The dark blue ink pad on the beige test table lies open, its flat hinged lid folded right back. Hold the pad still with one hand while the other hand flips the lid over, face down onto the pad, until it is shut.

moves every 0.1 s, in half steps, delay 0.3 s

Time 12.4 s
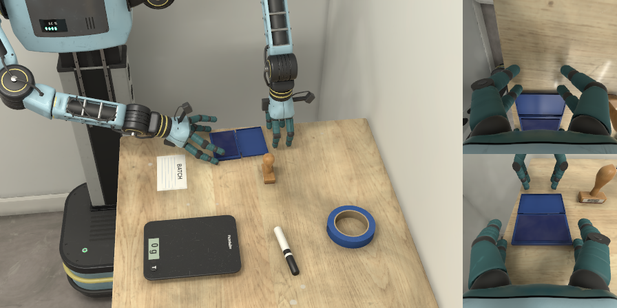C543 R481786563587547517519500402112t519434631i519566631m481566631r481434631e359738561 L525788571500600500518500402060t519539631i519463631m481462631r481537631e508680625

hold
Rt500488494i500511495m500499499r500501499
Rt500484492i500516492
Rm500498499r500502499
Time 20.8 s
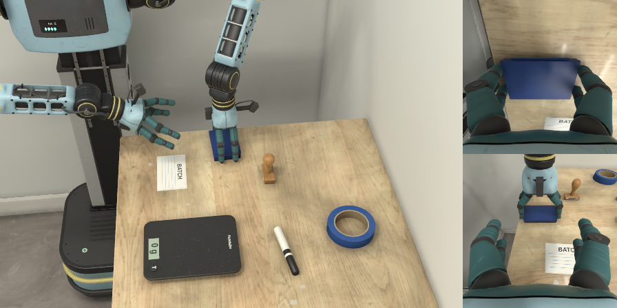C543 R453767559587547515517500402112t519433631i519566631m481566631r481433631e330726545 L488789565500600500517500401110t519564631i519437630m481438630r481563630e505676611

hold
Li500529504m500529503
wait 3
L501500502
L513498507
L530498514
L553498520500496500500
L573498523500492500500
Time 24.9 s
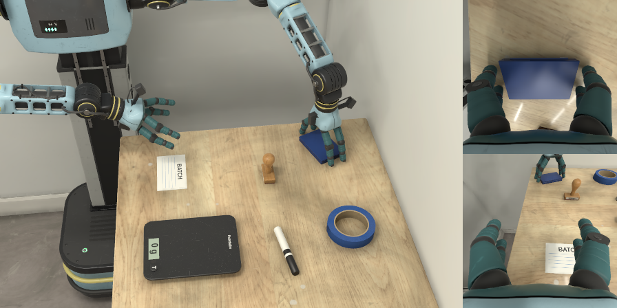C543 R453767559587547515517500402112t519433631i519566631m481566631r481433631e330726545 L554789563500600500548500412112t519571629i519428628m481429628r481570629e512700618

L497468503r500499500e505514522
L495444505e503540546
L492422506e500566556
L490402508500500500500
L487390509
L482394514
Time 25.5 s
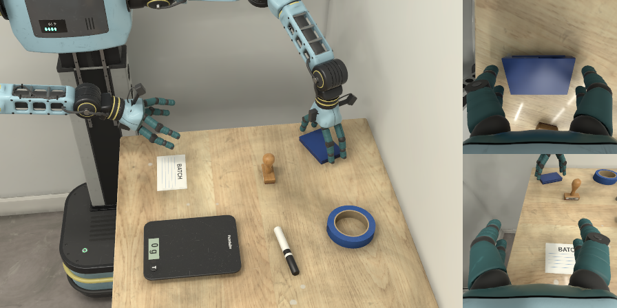C543 R453767559587547515517500402112t519433631i519566631m481566631r481433631e330726545 L554785562500600500548500412112t519570629i519430629m481430629r481570629e512702621

L479408517
L482436514
L487466509
L492486506
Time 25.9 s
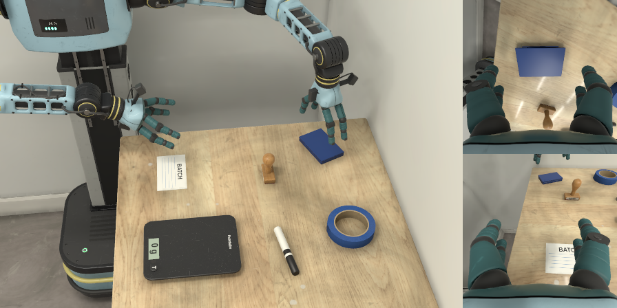C543 R453767559587547515517500402112t519433631i519566631m481566631r481433631e330726545 L552768563500600499548499412112t519570629i519430629m481430629r481570629e512713629

hold
L497496503500500500500
hold
hold
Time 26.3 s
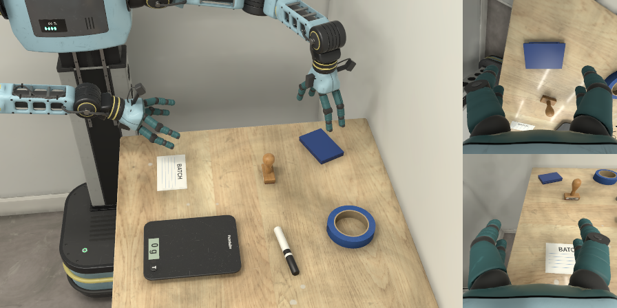C543 R453767559587547515517500402112t519433631i519566631m481566631r481433631e330726545 L550761565500600500548500412112t519570629i519430629m481430629r481570629e511715630

hold
hold
hold
hold
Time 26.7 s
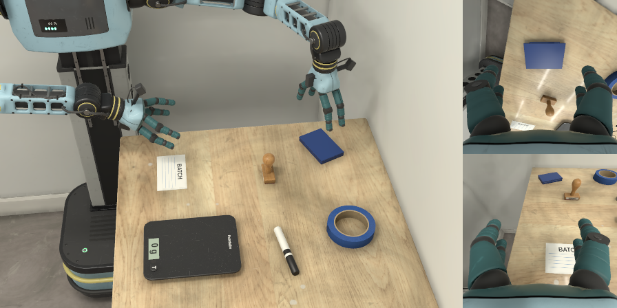C543 R453767559587547515517500402112t519433631i519566631m481566631r481433631e330726545 L550760565500600500548500412112t519570629i519430629m481430629r481570629e511715630

hold
hold
hold
hold
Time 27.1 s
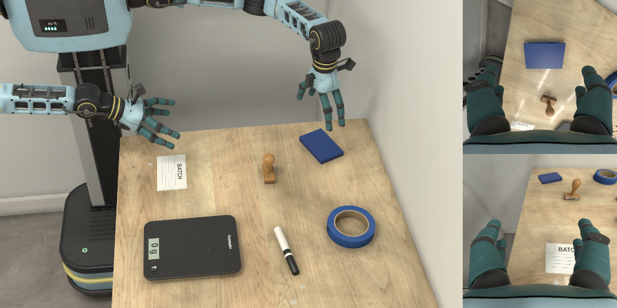C543 R453767559587547515517500402112t519433631i519566631m481566631r481433631e330726545 L550760565500600500548500412112t519570629i519430629m481430629r481570629e511715630

done
